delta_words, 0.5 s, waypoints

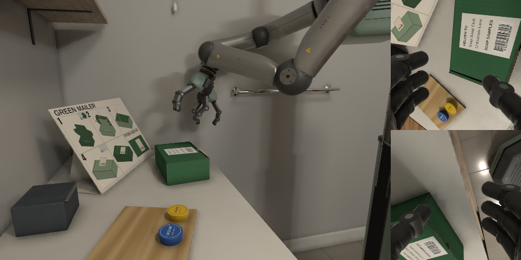R 46 197 1070, -4 99 -11, 100 4 -1, 56, tips 0 -38 145, 23 36 146, 0 36 146, -23 37 146. L -32 123 862, -48 86 -17, 81 51 29, 60, tips 0 39 145, 23 -38 147, 0 -38 147, -23 -39 147. Base. Camera 355, 0 22 98, 100 2 0

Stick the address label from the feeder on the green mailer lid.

done
